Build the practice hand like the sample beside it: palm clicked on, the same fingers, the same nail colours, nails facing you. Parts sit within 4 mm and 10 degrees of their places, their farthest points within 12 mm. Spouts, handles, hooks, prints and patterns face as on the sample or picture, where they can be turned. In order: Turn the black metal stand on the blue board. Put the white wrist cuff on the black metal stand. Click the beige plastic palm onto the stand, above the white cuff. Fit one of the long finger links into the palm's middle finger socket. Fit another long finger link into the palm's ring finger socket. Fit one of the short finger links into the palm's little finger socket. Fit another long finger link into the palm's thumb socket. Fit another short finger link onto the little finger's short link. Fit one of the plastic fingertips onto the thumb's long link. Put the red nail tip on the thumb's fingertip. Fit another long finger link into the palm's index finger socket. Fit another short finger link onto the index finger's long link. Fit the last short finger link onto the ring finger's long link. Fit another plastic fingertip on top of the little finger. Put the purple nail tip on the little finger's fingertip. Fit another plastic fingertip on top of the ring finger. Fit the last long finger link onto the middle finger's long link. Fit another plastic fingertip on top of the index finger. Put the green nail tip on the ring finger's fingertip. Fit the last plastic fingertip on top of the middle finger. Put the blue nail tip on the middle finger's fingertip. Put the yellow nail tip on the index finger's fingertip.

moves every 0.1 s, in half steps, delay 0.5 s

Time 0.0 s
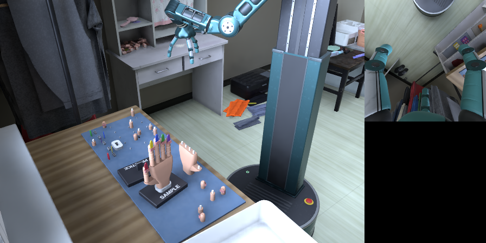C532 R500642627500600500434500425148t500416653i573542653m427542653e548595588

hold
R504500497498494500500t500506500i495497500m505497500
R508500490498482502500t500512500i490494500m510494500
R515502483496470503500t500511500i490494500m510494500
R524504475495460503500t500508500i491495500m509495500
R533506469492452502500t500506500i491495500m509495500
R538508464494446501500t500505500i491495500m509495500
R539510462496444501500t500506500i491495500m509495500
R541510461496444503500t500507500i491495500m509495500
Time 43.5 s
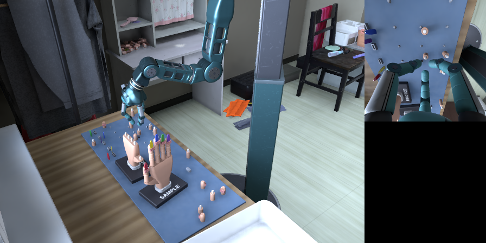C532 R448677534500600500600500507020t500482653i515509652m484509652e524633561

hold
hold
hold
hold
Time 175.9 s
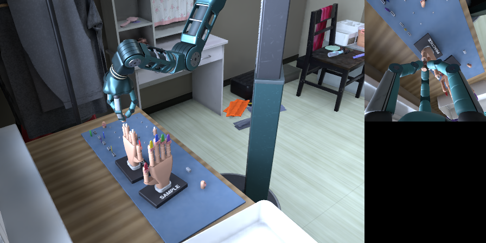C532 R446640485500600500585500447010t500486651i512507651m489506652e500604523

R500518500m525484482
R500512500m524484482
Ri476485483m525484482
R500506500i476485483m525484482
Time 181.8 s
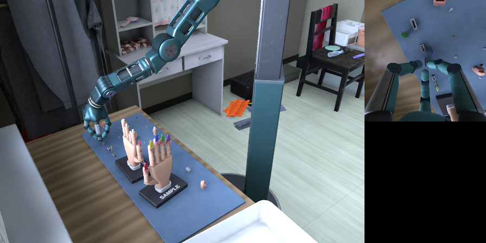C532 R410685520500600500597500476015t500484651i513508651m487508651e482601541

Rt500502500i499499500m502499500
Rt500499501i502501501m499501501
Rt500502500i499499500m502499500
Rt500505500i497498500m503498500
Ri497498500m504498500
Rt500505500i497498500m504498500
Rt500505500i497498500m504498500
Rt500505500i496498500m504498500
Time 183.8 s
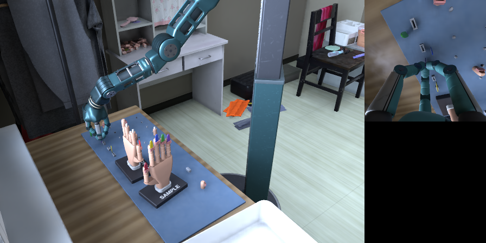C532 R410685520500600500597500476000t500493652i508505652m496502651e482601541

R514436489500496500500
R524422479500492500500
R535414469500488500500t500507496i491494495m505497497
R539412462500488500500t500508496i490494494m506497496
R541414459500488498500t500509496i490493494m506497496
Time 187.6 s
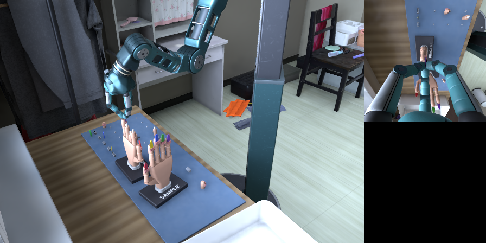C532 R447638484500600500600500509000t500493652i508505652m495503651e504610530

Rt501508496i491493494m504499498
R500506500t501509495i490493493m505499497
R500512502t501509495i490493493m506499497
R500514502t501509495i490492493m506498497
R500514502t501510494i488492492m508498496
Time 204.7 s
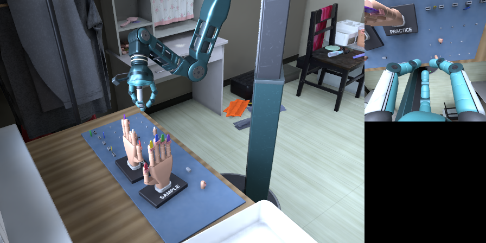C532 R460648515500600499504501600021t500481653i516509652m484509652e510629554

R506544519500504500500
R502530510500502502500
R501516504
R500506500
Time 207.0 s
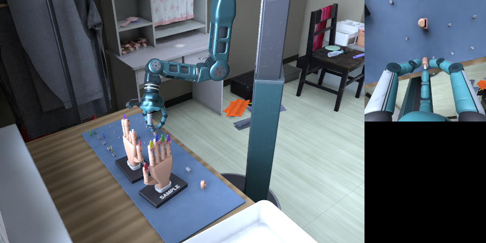C532 R465683532500600500520500598021t500481653i516509652m484509652e532634565

Rt500506500i496497500m504498500
Rt500505500i494497500m505497500
Rt500505500i495497500m505497500
Rt500505500i495497500m505497500
Rt500502499i498499499m502499499
Rt500504497i493496496m506497496
Rt500507495i489494493m510494493
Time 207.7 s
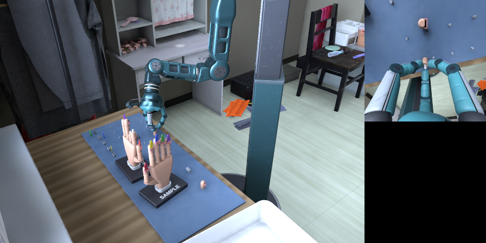C532 R465683532500600500520500598013t500486653i513507653m487508653e532634565

Rt500508495i489494493m511494493
Rt500509496i489494493m511494494
Rt500508496
hold
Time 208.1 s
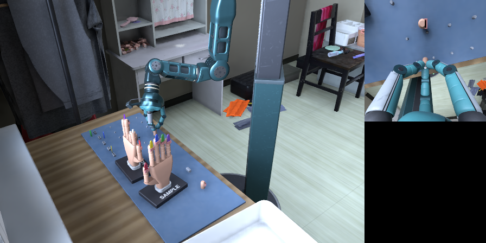C532 R465682532500600500520500598006t500490653i510506654m490506654e532634565

hold
R500480500
R502458498
R511440484502496500500
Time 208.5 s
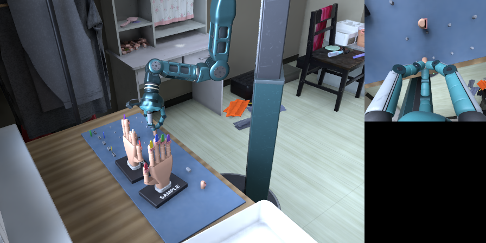C532 R465683532500600500520500598003t500491652i508505652m491505652e532634565

R524432465502490500500
R537430448500484500500
R545430438500480500500
R548432433500478500500
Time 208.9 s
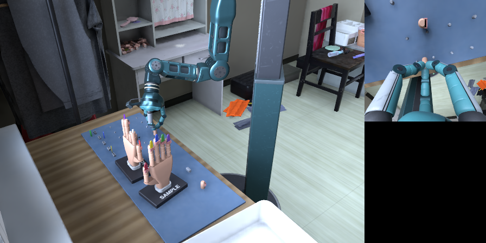C532 R465681532500600500520500598003t500491652i508505652m491505652e532634565

R548434431500478498500
R540432427500478498500
R532432424498478498500
R517436419496478501500
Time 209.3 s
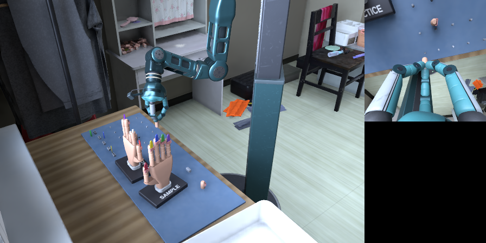C532 R470667525500600500513500599003t500491652i508505652m491505652e530634564

R496438417495478503500
R466448421496478503500
R440462426498476500500
R422474434500476498500
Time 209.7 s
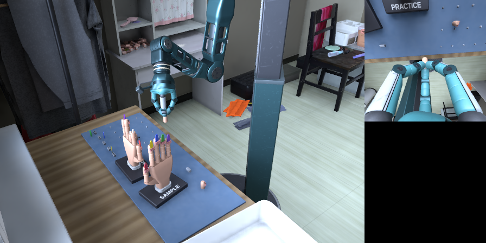C532 R480652510500600501497499600003t500491652i508505652m491505652e524633558

R412484446502478498500
R415490454502480498500
R427494461502484500500
R443502471500490500500
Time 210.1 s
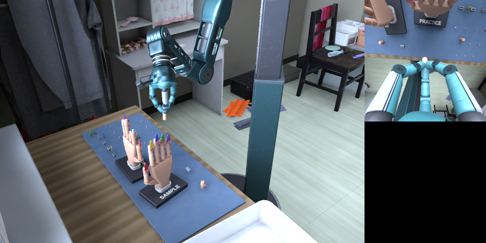C532 R477638491498600498478501598003t500491652i508505652m491505652e507625540

R461510479500494500500
R480512490500496500500m511493493
R493510497
R500508500
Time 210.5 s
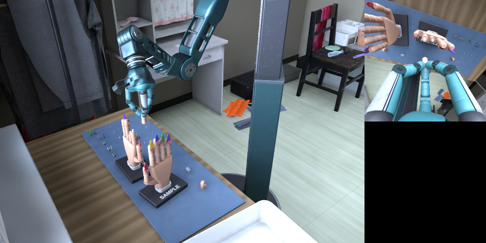C532 R461635480500600500464500593003t500491652i508505652m491505652e496616532

hold
hold
hold
hold
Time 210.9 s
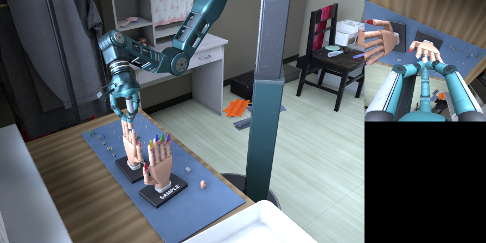C532 R452637475501600501458500591003t500491652i508505652m491505652e489610528

R498506502
R498510502498500502500
R498512502
R500510500i490494494m511492493
R500514500m511492493
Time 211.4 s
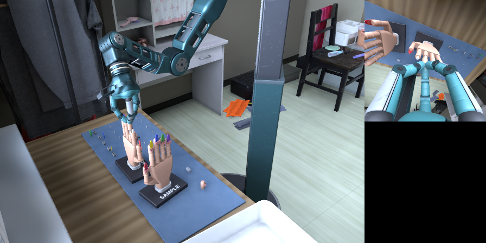C532 R452638475500600500458500591003t500491652i508505652m491505652e490610528

R500518500m511492493
R500518500m511492493
R500516500m511492494
Rm511492493
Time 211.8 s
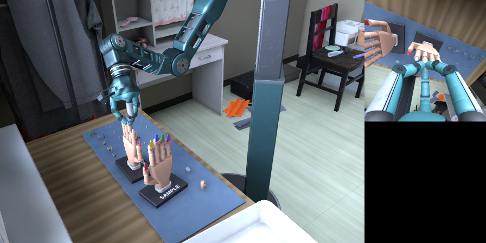C532 R452640476499600500458500591003t500491652i508505652m491505652e490611529

Rm511492493
R500516500m511492493
R500526500m510492494
R502536498m510492494
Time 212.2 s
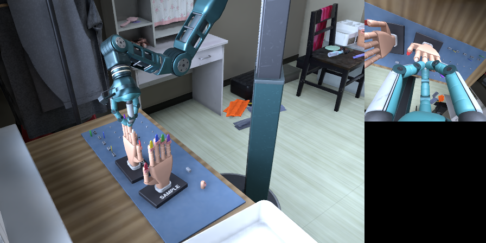C532 R451640476499600499458500591003t500491652i508505652m491505652e491612529

R502540498i489494493
R502544498
R501540496
hold
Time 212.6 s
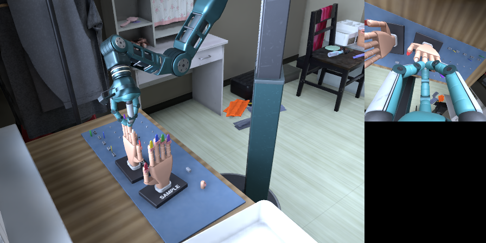C532 R451641476499600499458500591003t500491652i508505652m491505652e491612529

hold
hold
R500518498t500504498i494497497m506497497
R500502498t500501500i499500500m501500500
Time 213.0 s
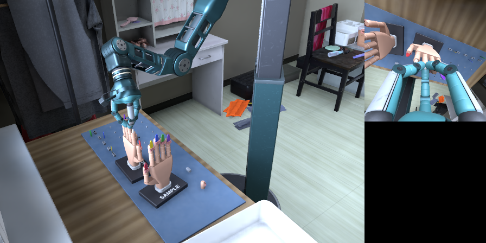C532 R452642476498600498458501591003t500491651i508505651m491505651e491612530

R500498498t500499500i501500500m499500500
R500494500t500498500i502501500m499501500
R502478502t500498500i502501500m498501500
R501458506500502500500t500497500i502501500m498501500
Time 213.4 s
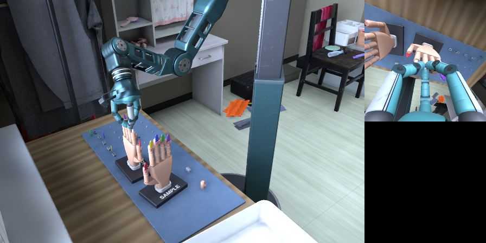C532 R452642476498600499458500591003t500491652i508505651m491505651e491612530

R498458529500512500500t500491500i507504500m492504500
R491470557500524500500t500491500i507504500
R488498584500532498500i506504501m495503501
R485526599500538498500
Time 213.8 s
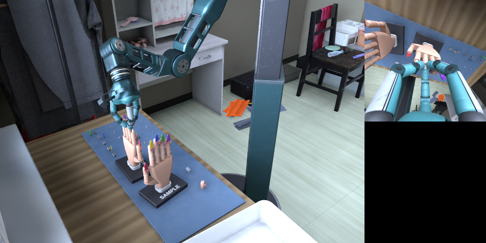C532 R451642475499600500458500591007t500489652i510506652m489506652e491612529

R489552598502542500500
R489568590502542500500
R491580579502542500500
R490588571500542500500
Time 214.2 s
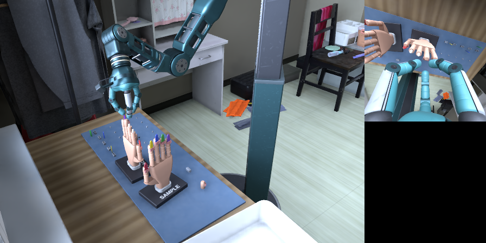C532 R450634483499600499469500595023t500480652i516509652m483510651e490612532

R491592565500542502500
R492594563500542502500
R494586554502538500500
R495574546502532500500
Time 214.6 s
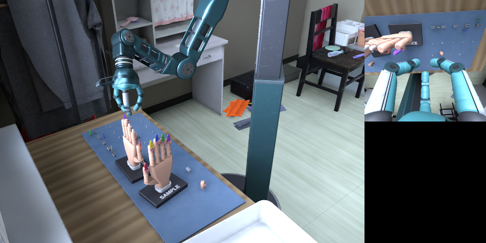C532 R448646504500600500500500600026t500479652i518511653m481511652e497622545

R494560532500524502500
R498548521500516502500
R498532511
R499518504500502500500
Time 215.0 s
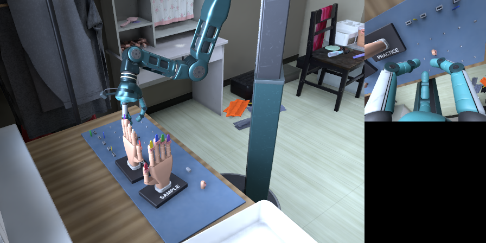C532 R446666518500600500531500595026t500479652i518511653m482511652e509629556

R500508500
hold
hold
hold
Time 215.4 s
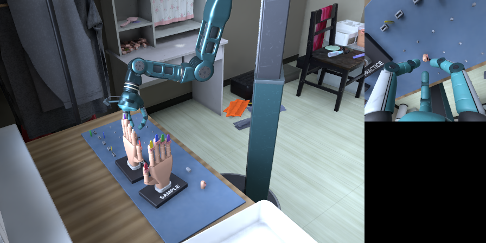C532 R445678525500600500546500589026t500479652i518511653m482511652e516631559

hold
R500512498
R500526498
R500530500
R500526500
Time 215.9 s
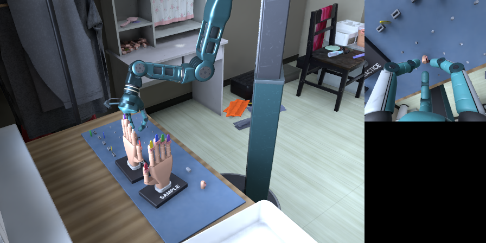C532 R445679525500600500546500589026t500479652i518511653m482511652e516631560

R500520500
R500514500
hold
hold
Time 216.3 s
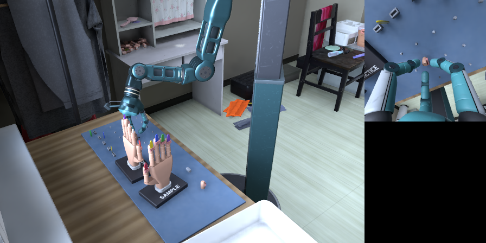C532 R445684524500600500546500589026t500479652i518511653m482511652e516631560

hold
hold
hold
Rt500504501i495497500m504498500
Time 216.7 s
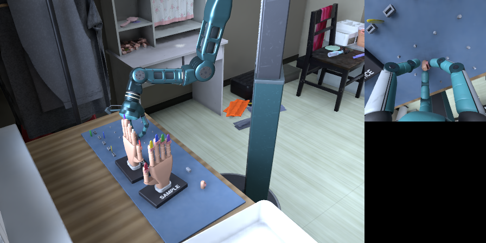C532 R445687524500600500546500589026t500479652i518511653m482511652e516631560

hold
Rt500505500i495497500m504497500
Rt500506500i495497500m505497500
Rt500506500i495497500
Rt500501499i498499499m501499499
Rt500504497i493496496m507496496
Rt500509495i488493492m512493493
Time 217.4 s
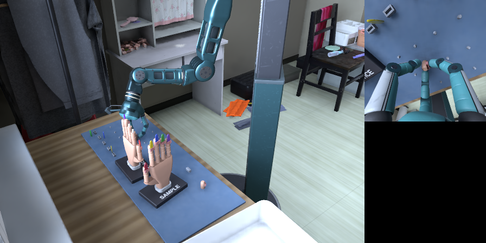C532 R445687524500600500546500589020t500482653i515509653m484509653e516631560

Rt500511494i486492491m514492492
hold
Rt500510495
hold
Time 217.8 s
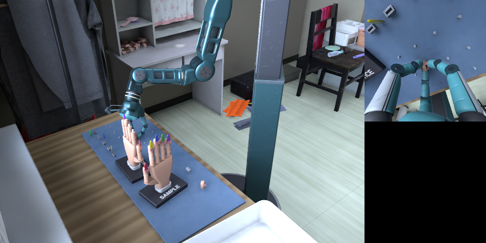C532 R445687524500600500546500589014t500485653i512507654m486508653e516631560

hold
R500474500500496502500t500515492i481489487m520488487
R502450498500490502500t500520488i475486481m526485481
R506444491500470500500t500521488i475485481
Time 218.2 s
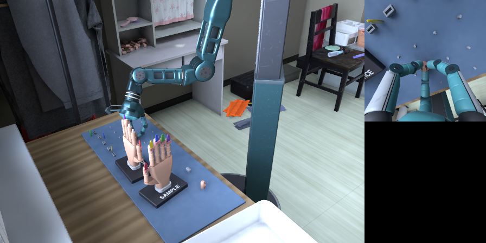C532 R445687524500600500546500589011t500486652i511506652m487507652e516631560

R513450485500448498500m526485481
R515456483498432502500
R516462480499426504500
R517466482496428513500
R517470484493432524500
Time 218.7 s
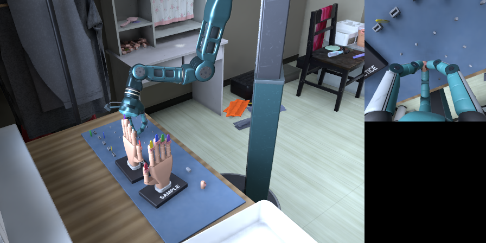C532 R445681524499600500543500590010t500487652i510506652m488507652e516631560

R518474486489436535500
R518476488486440544500
R516478489489444549500
R516478489492446551500
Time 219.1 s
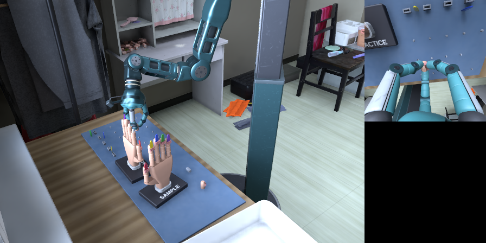C532 R448672521497600499498501600010t500487651i510506651m488507652e511630558

R516478487496446552500
R516476487502448553500
R515474485508448551500
R515474483512446551500
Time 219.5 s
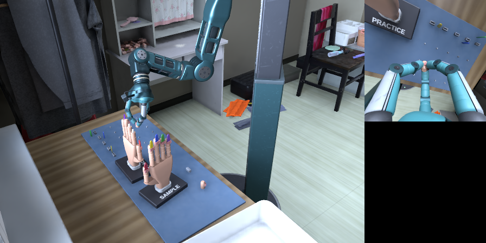C532 R452666517475596486451500587010t500487651i510506651m488507652e517631560

R517474482518446549500
R516472480524448550500
R514472479528450549500
R514472477530452549500
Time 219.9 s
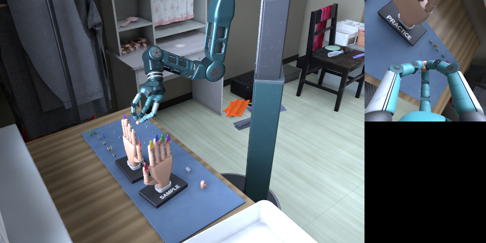C532 R454660514450580468425477562010t500487651i510506651m488507652e528633563

R513470475534452546500
R513470475538452546500
R509470472540454545500
R508472470540456545500i475486482m526484480
